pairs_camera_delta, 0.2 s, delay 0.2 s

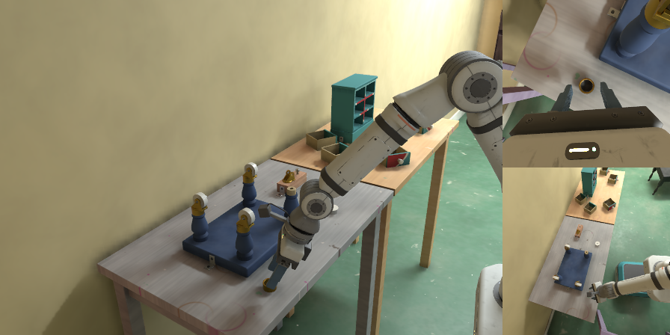R 51 250 1058, -39 82 42, 10 -42 90, 53. Camera 710, -4 -91 -42

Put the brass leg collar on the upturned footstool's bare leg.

position x=-8 y=+18 z=+8 rotation rx=+0.0 ry=-0.1 rz=+0.1
